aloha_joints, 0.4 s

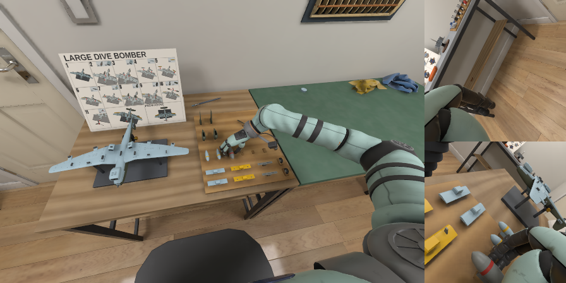R joints 49 62 -50 104 120 -66 -35, 444 -157 845, 1 9 -100, 0 100 9, 29, tips 13 19 104, 20 60 105, 5 60 105. L joints -67 67 50 138 80 -109 129, 147 556 903, -21 -1 -98, -15 -99 5, 81, tips 13 10 103, 18 -89 104, 3 -90 105. Torso joints 223. Base. Camera 147 -14 1339, 59 -13 -80, -18 -98 3
[-1.164, 1.166, 0.875, 2.410, 1.402, -1.898, 2.257, 1.00, 0.013, 0.010, 0.103, 0.018, -0.089, 0.104, 0.003, -0.090, 0.105, 0.861, 1.076, -0.869, 1.822, 2.096, -1.153, -0.606, 0.36, 0.013, 0.019, 0.104, 0.020, 0.060, 0.105, 0.005, 0.060, 0.105, 0.223, 0.000, 0.000, 0.000]

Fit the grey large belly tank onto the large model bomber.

[-1.164, 1.166, 0.875, 2.410, 1.402, -1.898, 2.257, 1.00, 0.013, 0.010, 0.103, 0.018, -0.089, 0.104, 0.003, -0.090, 0.105, 0.861, 1.077, -0.869, 1.823, 2.095, -1.153, -0.605, 0.22, 0.013, 0.025, 0.104, 0.020, 0.056, 0.105, 0.005, 0.053, 0.105, 0.223, 0.000, 0.000, 0.000]
